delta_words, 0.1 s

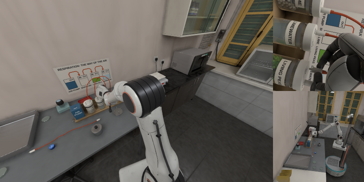R -286 554 696, 9 46 88, -99 -9 15, 0, tips 24 51 154, 26 79 156, 9 64 89, -15 61 79, -31 60 72. Base. Camera 719, 0 62 79, 100 0 0

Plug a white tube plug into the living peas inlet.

R right 1 down 5t503519490i504481489m500500500r500500500l501500500 B500500500
